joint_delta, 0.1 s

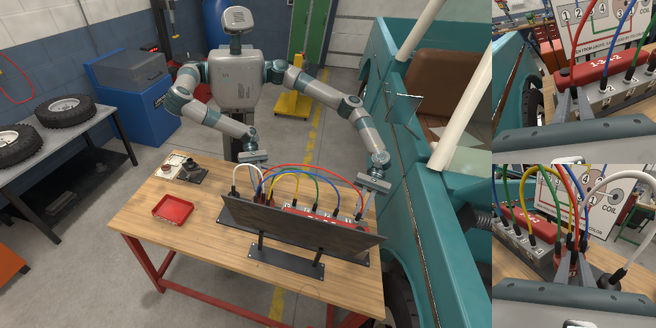R joints 99 3 -122 105 -154 75 119, 709 96 158, 86 15 -48, 18 -98 0, 17. L joints 70 56 -80 55 -36 37 -72, 840 492 131, 73 -50 -47, -57 -82 -1, 17. Torso joints 740. Base. Camera 1394 22 915, -74 2 -67, 3 100 0

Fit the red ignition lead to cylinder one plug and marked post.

R483496493485490494502483 L482485509473508509480483 T499 B500500500
